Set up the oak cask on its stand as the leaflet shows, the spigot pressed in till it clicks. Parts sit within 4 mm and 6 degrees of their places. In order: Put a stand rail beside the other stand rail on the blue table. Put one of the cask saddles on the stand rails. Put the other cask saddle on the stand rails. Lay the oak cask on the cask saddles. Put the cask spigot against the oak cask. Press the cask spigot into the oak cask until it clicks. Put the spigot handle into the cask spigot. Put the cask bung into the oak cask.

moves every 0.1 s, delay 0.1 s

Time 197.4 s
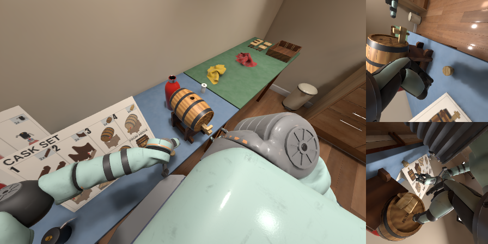C554 R542612321437507577422498437039t513504604i513574605m505537562e585587233 L487629312462589526422485439000t518463567i515460604m505463563e421575254 E451552

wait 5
Ri500501500m500500501
Rt500497500i502504500m499500508
Rt500492500i504509500m499510527
Rt500488499i505511500m499534540
Rt500489499i506510499m501547534
Rt500493499i504506499m501541517
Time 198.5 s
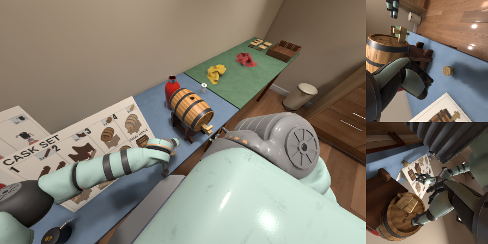C554 R542612321437507577423498437062t513495604i517585605m504553597e585587233 L487629312462589526422485439000t518463567i515460604m505463563e421575254 E451552

Rm501526503
Rm500512499
hold
R499499499500498499500t500504501i500494501m500493500 L498499499
R496499498502493498500t500510501i500489501m500487500 L497500498
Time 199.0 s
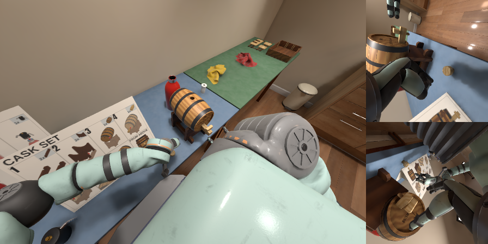C554 R542612321437507577423498437080t513490603i520589604m505589605e585587233 L487629312462589526422485439000t518463567i515460604m505463563e421575254 E451552

R494497498503489497500t500513501i500487500m500487500 L495500497
R492495498503486497500t500513500i500489500m500488500 L494501496
R489491497504484496500t500509500i500496500m500495500 L493501496501500500500
R487486497504483494500t500504500i500496500m500496500e517497522 L492501495
R486483496503483493500t500503500i500498500e517495524 L492501495
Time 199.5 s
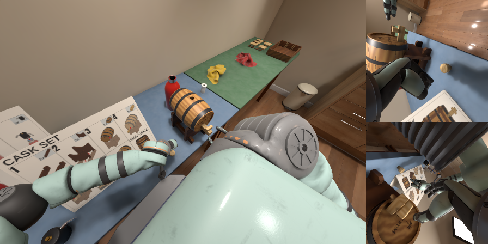C554 R537610319420508560441506420054t513506605i520573606m505572605e592585241 L484630311462589527422486439000t518463567i515460604m505463563e418575253 E451552

R484481496503483494500t500508500i500495500m500496500 L492501495
R482479497503483493500t500501500i500499500m500499500 L492501495501500500500
R481478498503483492500t500508500i500496500m500496500 L492502496
R479478498502483492500t500497500i500501500m500501500 L492502496
R477479499502484492500 L492501495
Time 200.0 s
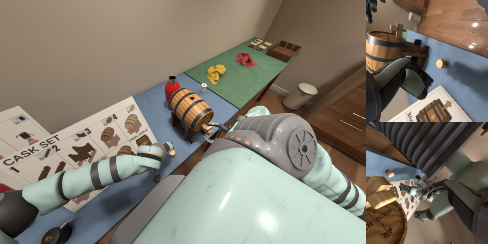C554 R527600317407519532471518406044t513512605i520569605m505569605e602582257 L480632309463588528422487438000t518463567i515460604m505463563e414576250 E451552

R476479500503484491500 L492501495501500500500
R475479500503484490500 L492501495
R475480500503485490500 L491501495
R476482500503486490500 L492501495501500500500
R476483500503486490500 L492502495
